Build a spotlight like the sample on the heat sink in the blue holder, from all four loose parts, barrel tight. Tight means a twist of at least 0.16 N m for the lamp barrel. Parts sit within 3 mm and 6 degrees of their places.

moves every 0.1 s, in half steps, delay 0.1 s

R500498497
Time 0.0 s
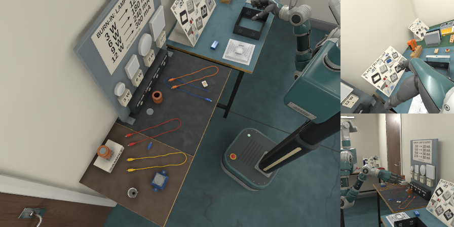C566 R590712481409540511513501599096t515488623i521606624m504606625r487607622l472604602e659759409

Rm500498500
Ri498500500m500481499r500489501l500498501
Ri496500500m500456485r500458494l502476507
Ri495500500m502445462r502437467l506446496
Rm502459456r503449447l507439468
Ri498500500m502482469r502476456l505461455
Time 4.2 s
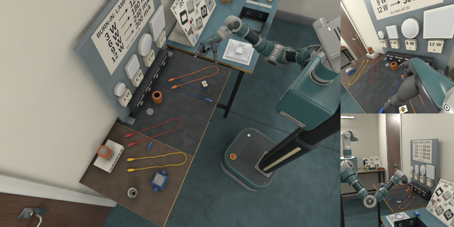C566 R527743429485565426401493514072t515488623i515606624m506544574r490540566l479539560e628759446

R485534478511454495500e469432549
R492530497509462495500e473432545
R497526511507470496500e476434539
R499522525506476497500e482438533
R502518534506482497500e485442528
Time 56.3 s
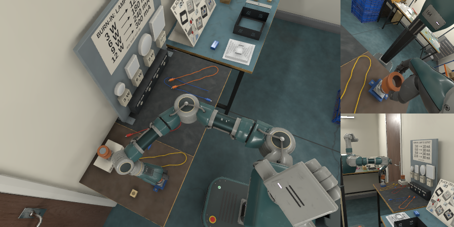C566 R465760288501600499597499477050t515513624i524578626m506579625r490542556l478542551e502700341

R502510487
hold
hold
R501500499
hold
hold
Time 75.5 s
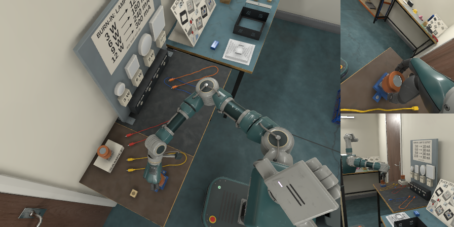C566 R465777287500600500485500401064t515507624i523586625m506586625r490540566l479539559e525715366

R500498497499398501500t500505500i500495500m500495500
R500500497500394500500e434498425
R500500497503394500500t500505500i500495500m500495500
R500500497503396500500t500504500i500495500m500495500e437482416
R501498499503408500500t500499500i500495500m500495500
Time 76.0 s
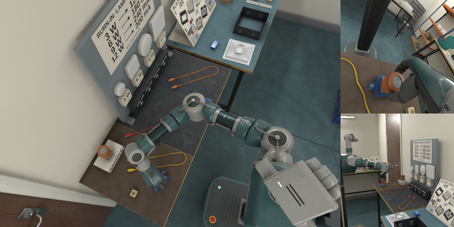C566 R465777287500600499571499429056t515511624i523582625m506582625r490540566l479539559e509717349

R501498499503430500500i500495500m500495500
R501500499503468500500t500504500i500499500m500499500
R501500499501512501500t500514499i500496500m500497499r500500498l500500498
R501502501501552501500t501522497i499493499m500494498r500500497
R501502501501582499500t501522497i499490499m500492498l501500497e537512556
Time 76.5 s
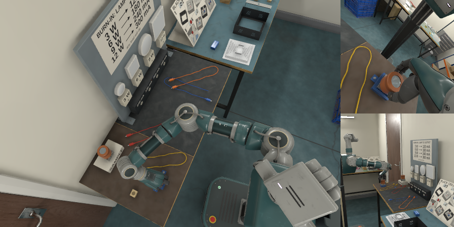C566 R465777286500600499594500467052t515511624i524579626m506578626r490540566l478539559e503715339

R503502500501598499500t503522496i499488498m500490497r500500497
R504502499500604500500t504522497m500489498r500500497l501501498e560510578
R504502499500606500500l501501498
R504502499500606500500r500500497l500500498
R504502499500600500500l500500498e559492560
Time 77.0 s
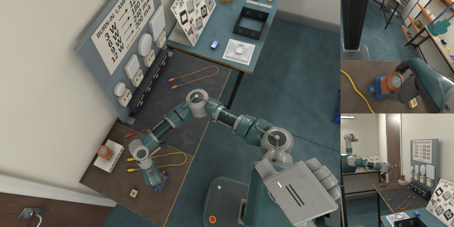C566 R465777287500600500535500406050t513513624i524578625m506577625r490540561l479540555e517718357

R504502499500592500500
R504504499500586500500t506522497r500501498l500501498
R504504499503580500500
R506504497503576500500e521500516
R506504497500574500500r499501498l500501499
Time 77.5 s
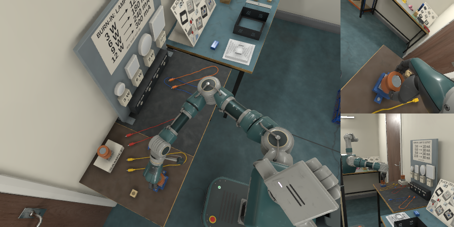C566 R465777287500600500453500412050t515513624i524578625m506578625r490541558l479541552e528714369

R506504497500578500500
R504504496500580500500
R503504494500586500500r500502499l500500499
R504504493501596499500
R504504493501604499500
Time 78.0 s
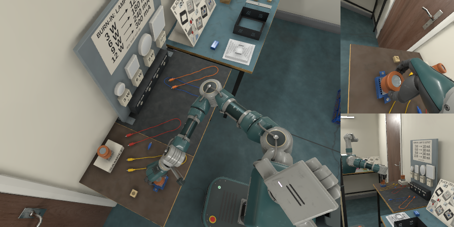C566 R465777287500600499406500466050t516513624i524579625m506578625r490542556l478542551e530722368

R503504492503606500500e448550428
R503502492503596500500t502511499i499494499m500495499e448540425
R503502492501580499500t501500500i500500501m500499500e459534434
R504502493501556499500t500499500i500501500m500501500e474524453
R503502494503526500500t501498500i500501500m500501500
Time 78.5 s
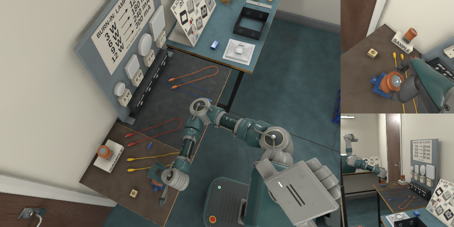C566 R465777287500600499411500546051t515513624i524579625m506578625r490543555l478542551e519734351

Rt500498500i500501500m500501500
R503502497500500500500t500497500i500502500m500502500
Rt500495500i500506500m500506500r500500503l501498502
Rt500497500m500506500r500498506l501498505
R502498496500490500500i499503500m500504500r500497507l500499504
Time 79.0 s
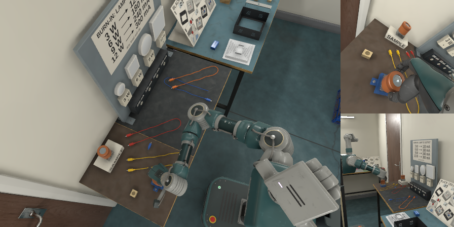C566 R465777286500600499421500561059t515509625i524584626m506583626r490543556l478541551e517735348

R500498497500466500500m500501500r500499504l500499503
R500496500500438500500m500499500r500500502l500500502
R501498501500414500500r500500502e542460570
R501498499500400500500l501500502
R503498497499396501500r500500502e549452566
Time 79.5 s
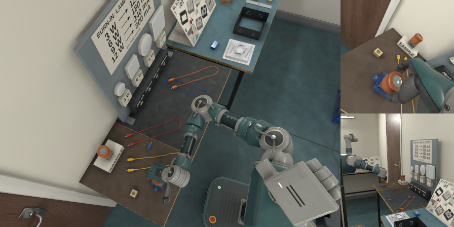C566 R465777286501600500403501523064t515507624i523587626m506586626r490541563l478540556e522730358

R501498499499398501500r500500502l500500502
R501498499499408501500l500500502e520436539
R500498497497416500500r500499501
R499496499497422500500
R500496500497424500500
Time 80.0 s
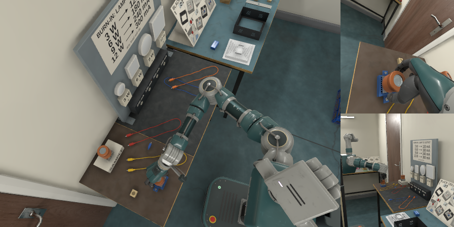C566 R466778286501600501421501438064t515507624i523587626m506586626r490541566l479539559e529715369

R501496499499426501500
R500498497499424501500
R500498497499422499500
R502498496499416499500
R502498496499406501500
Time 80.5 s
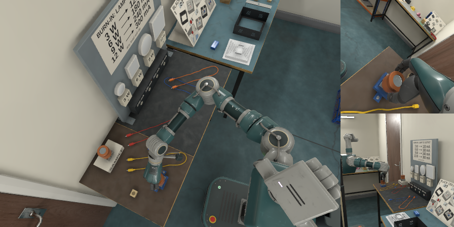C566 R465777287500600500480500402064t515507624i523587626m506586626r490540566l479539559e525713366

R500498497499400501500t500504500i500497500m500496500
R501500499500396500500t500505500i500496500m500495500
R500500497500394500500i500496500m500495500e436494420
R500500497501394501500t500504500i500496500m500495500
R500498497503402500500t499499500i500495500m500495500
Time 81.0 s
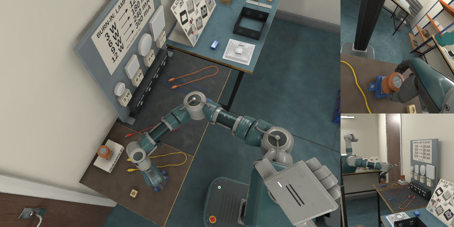C566 R465777287500600498567499425056t516511625i523583626m506582626r490540566l479539559e510717350

R503498497503424500500m500495500
R501500499503456500500i500495500m500500499
R501500501504498502500i500495500e496494496
R501500501503538500500t500502500i500499500m500498500e512498524
R501502501501574501500t501511499i500496499m500494499r500500499l500500499
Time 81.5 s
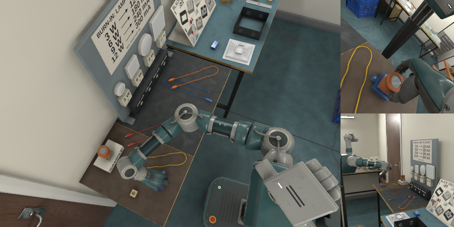C566 R465777287500600499595500469054t515509625i524578626m506578625r490540566l479539559e503715339

R501502499500596500500t502519498i499493498m500490498r500500497l501500497
R503502500500604500500t503522497i499490498m500489497e556510576
R503502500500606500500r500500497
R504502499500606500500t503522498i499490499m500488498r500500497l501500498
R503502497500602500500l500500498e562494562
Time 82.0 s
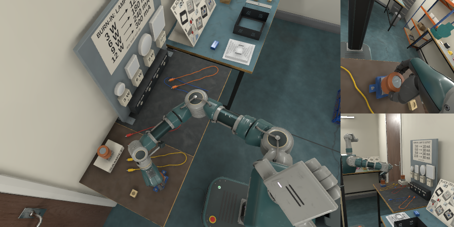C566 R465777287500600500540500408050t514511624i524577625m506577625r490540563l479539557e515717356

R503502497500592500500t504521497r500500497l500500498
R501502499500582500500r500500497l500500498
R504504499500578500500e530490526
R504504499500576500500i499489498m500487497r500501498l500501498e532516519
R506504497503576500500
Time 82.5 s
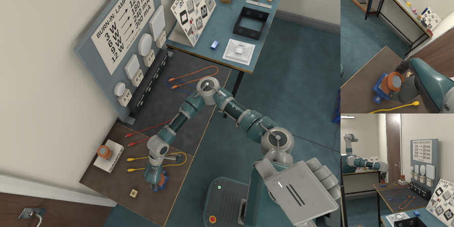C566 R465777287500600499459500409050t515512624i524577625m506577626r490540559l479539553e527714368

R506504497503580500500e516532502
R506504497501582499500r499501499l500501499
R504504499500586500500
R504504496501596501500
R504504496503604500500r500501499l500501499
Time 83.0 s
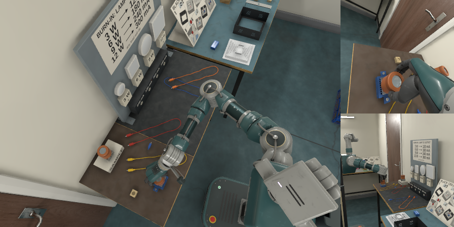C566 R465777287500600499408500461050t515512624i524578625m506577626r490541557l478541552e531723368

R503504494501606499500e452550432
R504502493501600499500t502513499i499492499m500491498
R504502493501586499500t500503500i500498500m500498500l500499501
R504502493501564499500t500499500i500501500m500501500r500499501
R504502493501534499500t500499500i500502500m500501500
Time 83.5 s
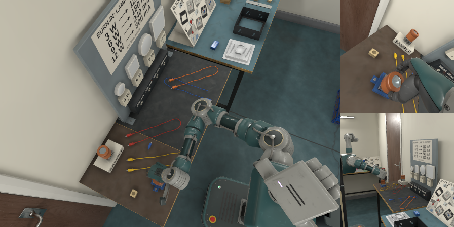C566 R464777287500600499413500549051t515512624i524578625m506578626r490542556l478542551e520736351

Rt501498500i500502500m500501500
Rt501497500i500502500m500501500
Rt500494500i500506500m500506500r500500502l501500501
R503500497501496501500t500497500i499506500m500506500r500499504
R501498499501476501500m500505499l501499505e506484524
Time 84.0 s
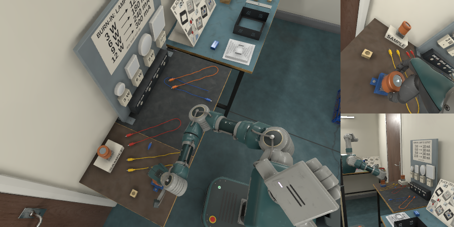C566 R465777286500600499421501561060t515508624i524583625m507583626r490541558l478541552e518738347

R500498500500450500500i500501500m500501500l500499504
R500498500500422500500t500501500m500499500r500500502
R501498499500404500500i500499500r500500502l500500502e546454575
R504498499500396500500r500500502
R501498499497396500500r500500502l500500502
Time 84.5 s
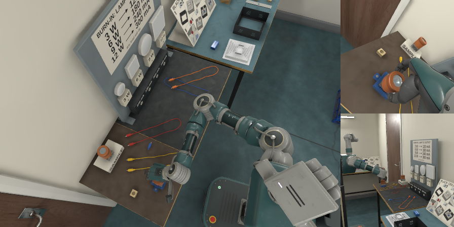C566 R465778286500600500401500511064t515507624i524587625m507587626r490540562l478540557e525730360

R500498497497402500500r500500502e529442545
R500498497499410501500r500500502e508434529
R500496497499418501500r500500502l501500501
R500498500497424500500
R500498500497426500500l501499501
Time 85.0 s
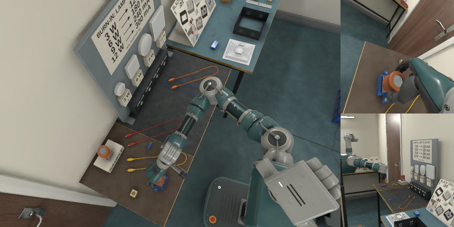C566 R466778286500600501428501431064t515507624i524586625m507586626r490540565l478540559e530716370

R500498497500426500500
R502496496500422500500e474520475
R502498496497418500500
R503500497497410500500
R501498499500400500500t500502500i500498500m500498500
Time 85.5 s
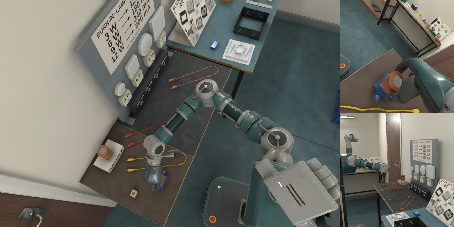C566 R465778287500600500491500400064t515507624i524586625m507586626r490540566l479539560e524717365

R500498497500396500500t500505500i500495500m500495500
R499498496500396500500i500495500m500495500e433492423
R500500497501396501500t500505500i500495500m500495500
R500500497501398501500t499499500i500495500m500495500
R503500497503416500500i500495500m500495500e455484432
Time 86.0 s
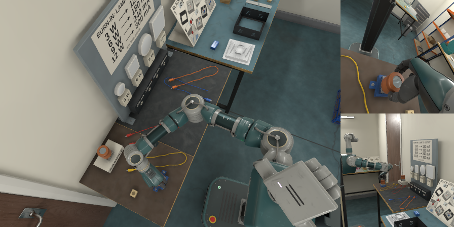C566 R465777287500600498576499435055t516511624i524581625m507581626r490540566l479539560e508717347

R503500497503442500500t499499500i500495500m500494500
R500500500503486500500i500501500m500494500
R500500500503526500500t500507500i500497500m500497499r500500499l500500499
R501502501503560500500t500515499i499494499m500495498r500500497l500500498
R503502500501582501500t502523497i499490498m499491496l501500497e537510559
